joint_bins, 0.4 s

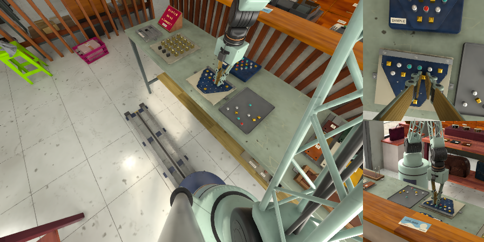R joints -30 32 113 0 35 50, 626 339 902, 0 0 -100, -34 -94 0, 13. Torso joints 48. Camera 33 243 1457, 38 24 -89, 52 -85 0

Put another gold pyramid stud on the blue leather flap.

128 128 128 128 128 128 40 128
